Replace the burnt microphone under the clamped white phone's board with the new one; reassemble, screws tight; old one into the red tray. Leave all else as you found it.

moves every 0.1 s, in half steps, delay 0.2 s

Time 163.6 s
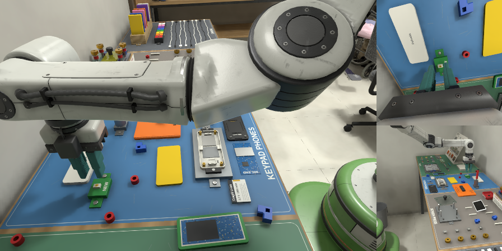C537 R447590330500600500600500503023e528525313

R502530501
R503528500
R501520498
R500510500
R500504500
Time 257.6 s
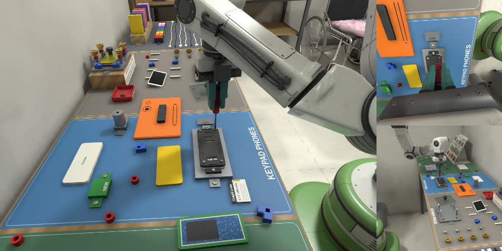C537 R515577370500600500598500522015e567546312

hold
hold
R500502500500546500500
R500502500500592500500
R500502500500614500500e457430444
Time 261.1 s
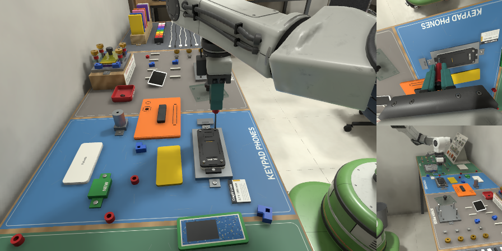C537 R514576370500600500521500402015e553524297

R501500498500390500500e502500501
R502500501500390500500e495494496
R502500501500398500500e496494499
R502504501500434500500e497494498
R500508500500474500500e494488495
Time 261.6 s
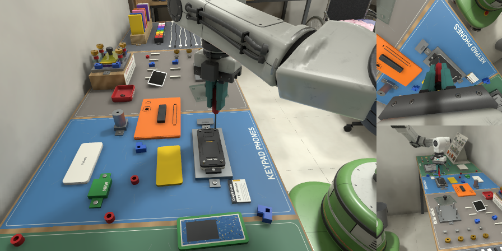C537 R514577370500600500593500462015e554526297

Re494490495
R500502500
hold
hold
R500502500500546500500
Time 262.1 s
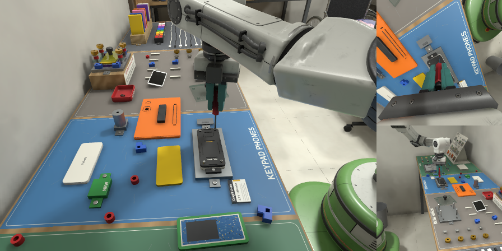C537 R514578370500600500596500473015e553524297

R500502500500590500500
R500502500500612500500e454428481
R500502500500614500500
R500502500500614500500
R500502500499614502500
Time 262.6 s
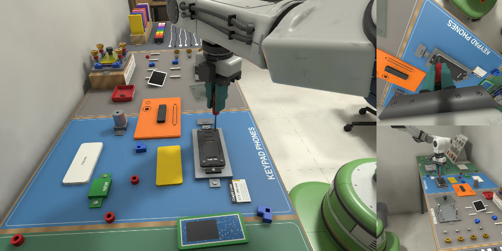C537 R514578370500600501555500416015e545511293

R500502500499614502500e453434503
R500502500497614500500
R499502502498614499500
R500502500500614500500
R500502500500614500500e478468506
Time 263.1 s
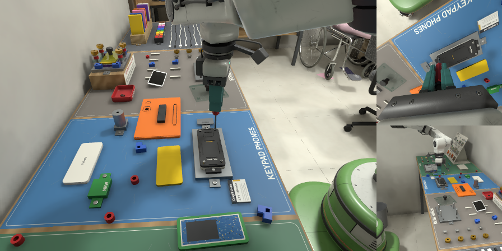C537 R514578370500600500457500410015e534495294

R502502501500614500500e486482505
R502502501500614500500e493492502
R500502500500614500500e503506500
R500502500500612500500e499502502
R500502500500612500500e500502500
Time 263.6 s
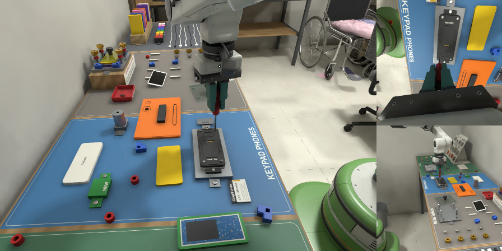C537 R515578370500600500400500491015e531490295

R500502500500614500500e505508496
R502500501502606501500
R500496500502568501500e499492502
R500490500500520500500e508506496
R500490500500460500500e523532492
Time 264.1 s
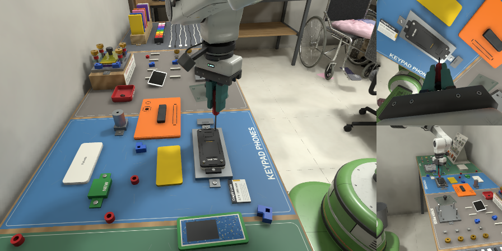C537 R515578370500600500431500572015e530489295

R500494500500414500500
R500500500500394500500
R500500500500390500500
R500500500500390500500
R500500500500390500500
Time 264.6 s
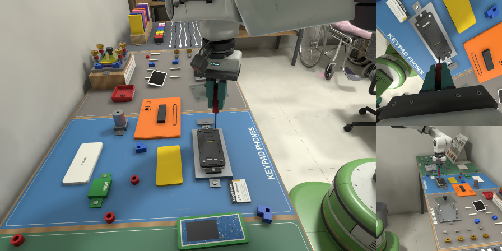C537 R515576370500600501401500512015e539501293

R500500500498390499500
R500500500498390499500
R500500500500390500500
R500500500499390502500
R500500500500390500500
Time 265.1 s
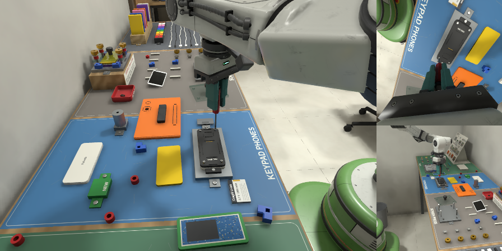C537 R514577370500600500436500423015e549517295

R500500500500390500500e521536515
R500500500500390500500e504510505
R500500500500390500500e496494499
R500500500500390500500e500498500
R500500500500398500500e500500500
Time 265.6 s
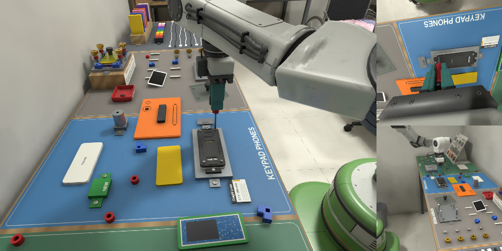C537 R514577370500600500530500405015e554526297

R502504501500434500500
R502508501500474500500
R500506500e503500500
Re500494497
hold
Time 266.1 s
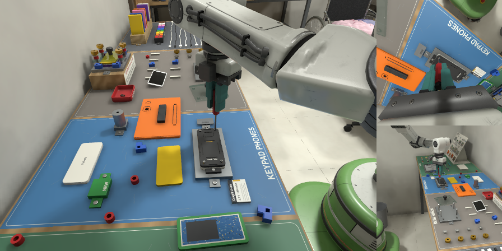C537 R515578370500600500572500430015e554526298

R500502500500500500500
hold
R500502500500526500500
R500502500500570500500
R500502500500604500500
R500502500500616500500e451428482
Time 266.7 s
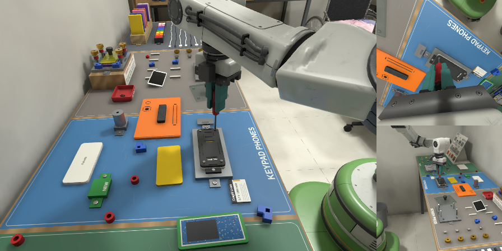C537 R514578370500600500562500422015e552522296

R500502500500618500500
R502502501499620502500
R502502501499620502500
R500502500500620500500
R500502500498618499500e452432505
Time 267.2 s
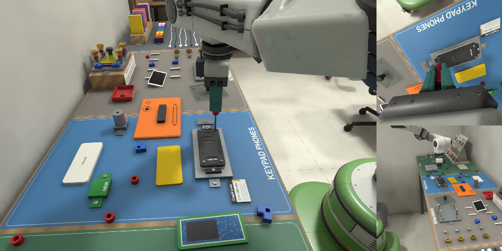C537 R514578370500600500464500407015e541505293

R500502500499618502500
R502502501499616502500
R500502500500614500500e480472507
R500502500500614500500e491490506
R500502500500612500500e494492501
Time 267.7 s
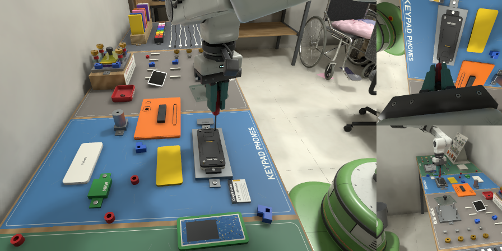C537 R515578370500600500401500485015e531490294

R500502500500612500500e500502500
R500502500500612500500e501502498
R500502500502606501500e503502500
R500502500500586500500e504508498
R500502500499564502500e508514496
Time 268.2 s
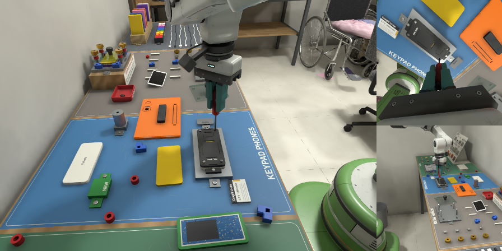C537 R515578370500600500434500575015e531490295

R502502501500544500500
R500502500500530500500
R500502500500516500500
hold
hold
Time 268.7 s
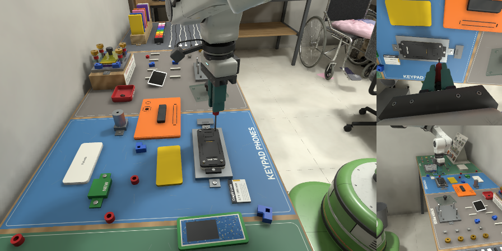C537 R515578370500600500474500596015e531490295

R500500500500496500500
R500498500500490500500
R500492500500490500500
R500486500500488500500
R501486498500452500500
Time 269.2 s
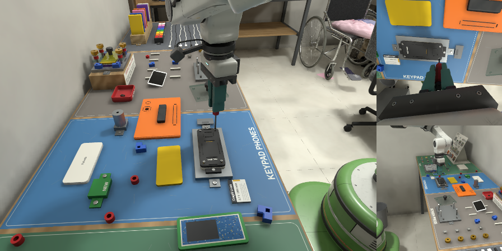C537 R515577370500600500469500595015e531490294

R501490496500408500500
R500494490500386500500
R502498484500382500500
R501498478500382500500
R501498476500382500500
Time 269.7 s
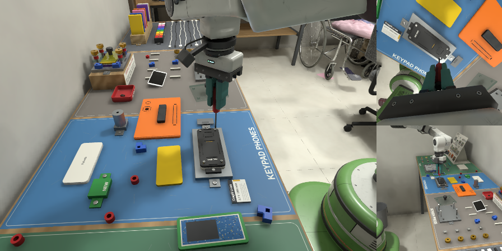C537 R515575368500600500412500548015e540499291

R500498473498382499500
R501498468498382499500
R500498466500382500500
R502498464499382502500
R502498464498382499500
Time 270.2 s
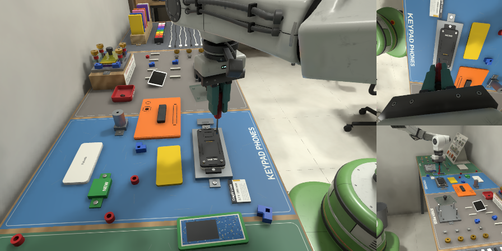C537 R515575360500600501416500446015e558513289

R502498464500382500500
R501498461500382500500e555536510
R503498462500382500500e541516505
R502498464498382499500e531502498
R502498467500382500500e530498497
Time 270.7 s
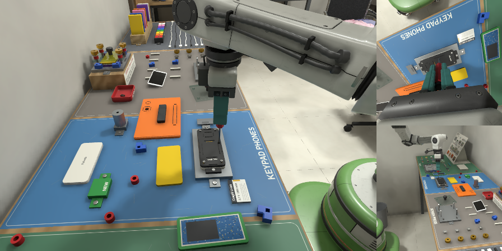C537 R515574351500600500507500400015e573523292

R502500470500382500500e530508502
R502498474500382500500e534530518
R501498478500384500500e534550532
R501498481500386500500e526542529
R502498487500386500500e516530522
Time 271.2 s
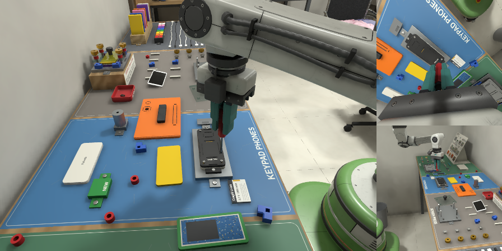C537 R516574343500600500591500458015e581529295

R500498493500390500500e514534528
R500498497500424500500
R500500500498468499500
hold
R500500500500500500500
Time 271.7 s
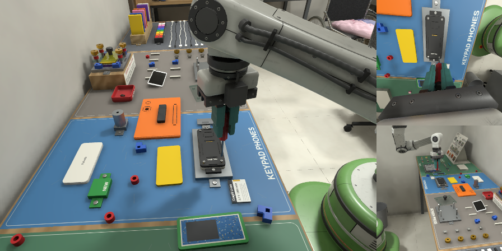C537 R516574341500600500595500531015e585536300

hold
hold
hold
R500506500500494500500e502498497
R500512500500488500500e504496495
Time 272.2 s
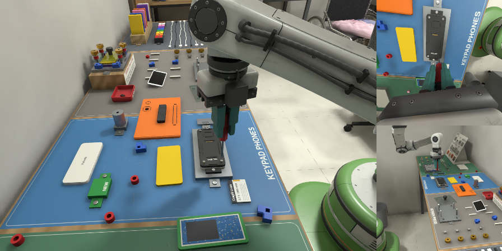C537 R516574341500600500595500532015e585536300

R500512500500490500500e503490492
R502510501e501486488
R500506500e498482486
R500504500e498482486
R500504500e498482486
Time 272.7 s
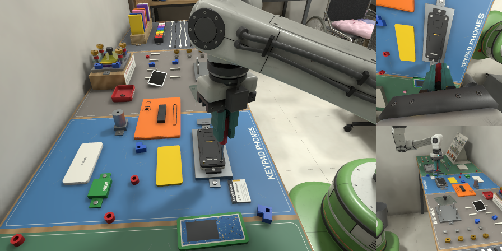C537 R516577341500600500593500537015e585534298

Re497484488
R500502500
hold
hold
R500502500500548500500
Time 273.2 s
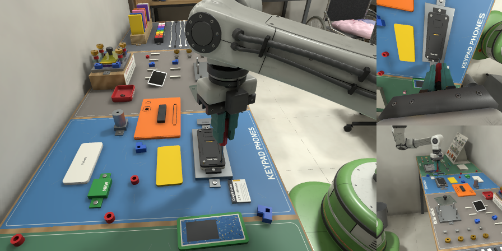C537 R516577341500600500593500537015e584530296

R500502500500596500500e480442460
R500502500500620500500
R500502500499622502500
R500502500499622502500
R500502500500622500500e464428471
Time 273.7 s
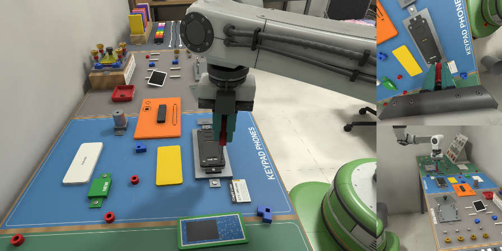C537 R516577341500600500593500463015e580518288

R500502500498622499500
R500502500498620499500
R499502502500620500500
R500502500500620500500
R500502500499618502500e464440491
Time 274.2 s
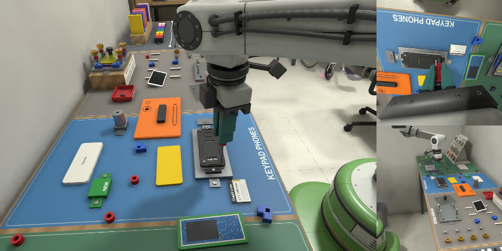C537 R515577341500600500510500401015e571501282

R500502500499612502500e474458496
R500502500500610500500e486480499
R500502500500610500500e494496501
R502502501500610500500e497498500
R502502501499610502500e504508501
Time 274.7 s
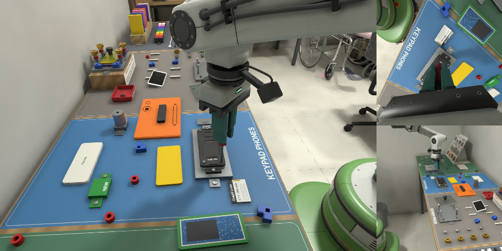C537 R516577341500600500420500439015e566492281

R502502501500610500500e497498500
R500502500500610500500e500502500
R500502500500610500500e503504500
R500502500500608500500e503504500
R500502500500608500500e499502502
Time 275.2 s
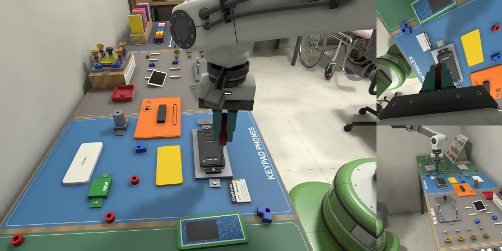C537 R516577341500600500406500534015e566492281

R500502500500610500500e497498500
R500500500500608500500e498496499
R500496500500574500500
R500490500e508504499
R500490500500468500500e522528501
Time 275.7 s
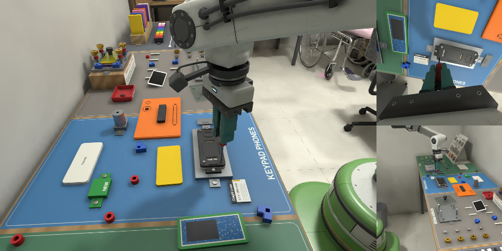C537 R516577341500600500467500594015e565491281

R502494501500414500500
R500498500500386500500
R500500500500382500500
R499500502500382500500
R499500502499380502500
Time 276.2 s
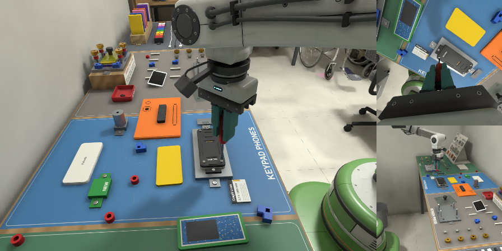C537 R516576341500600500415500552015e572502283

R500500500500382500500e521546515
R500500500500388500500
R500500500498388499500
R500500500498384499500
R500500500500382500500
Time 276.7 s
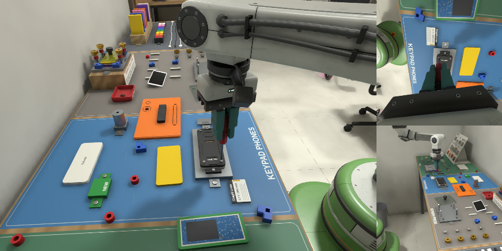C537 R516576341500600500412500452015e578516287

R500500500500382500500
R500500500500380500500
R500500500500380500500
R500500500500380500500
R500500500500380500500
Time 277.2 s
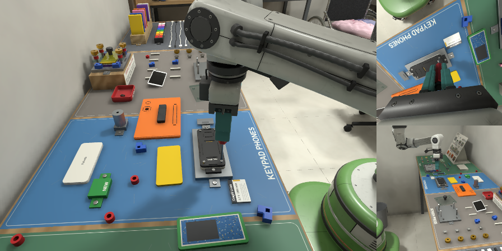C537 R516576341500600500501500400015e585533298

R500498500500380500500
R501498498498382499500e506546549
R502500501498382499500e501520523
R500500500500380500500e502502504
R502500501500380500500e503500500
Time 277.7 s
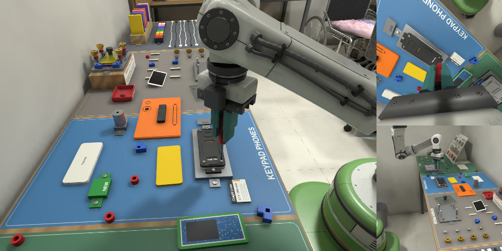C537 R516576341500600500589500453015e587547311

R500500500500382500500e501500498
R500504500500412500500e502498494
R500508500502456501500e501490491
Re504490491
R500502500
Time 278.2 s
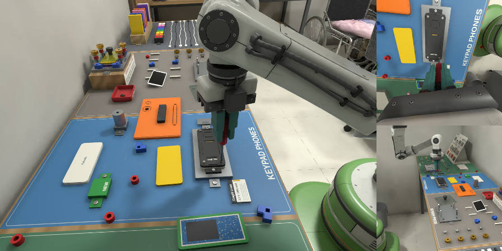C537 R516577341500600500594500534015e587546310

hold
hold
R500502500500548500500
R500502500500596500500
R500502500500620500500e484430434
R500502500499622502500
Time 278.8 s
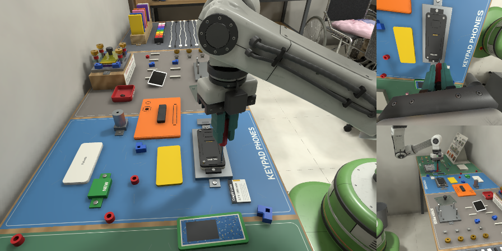C537 R516577341500600501599500513015e587540304

R500502500499622502500
R500502500498620499500
R499502502498620499500e467428456
R500502500500620500500
R500502500500620500500
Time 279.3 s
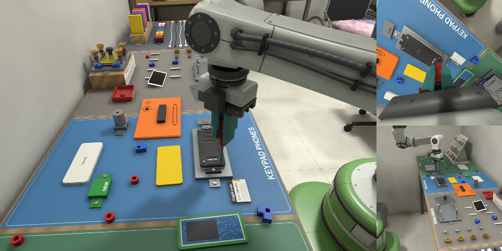C537 R516577341500600500558500419015e581522290

R500502500499620502500
R499502502499622502500
R499502502500620500500
R500502500500620500500e463434483
R502502501499620502500
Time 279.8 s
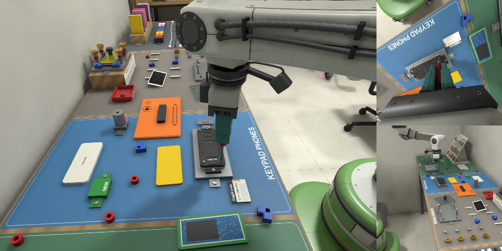C537 R516577341500600500454500411015e573505283

R502502501499620502500
R500502500500620500500e471456496
R500502500500616500500e486480499
R500502500499612502500e499502502
R500502500499610502500e499502502
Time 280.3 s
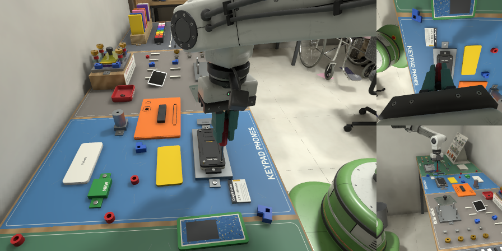C537 R516577341500600500400500498015e566492281

R500502500500610500500e504508501
R500502500500610500500e500500500
R500502500500610500500e501500498
R500498500500590500500e497496500
R500492500500548500500e506502499
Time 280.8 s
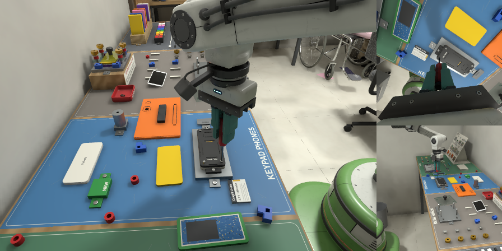C537 R516578341500600500444500583015e565492281

R500490500502492501500e516516502
R500494500502434501500e528536503
R500498500500396500500
R500498503500382500500
R499500502500380500500
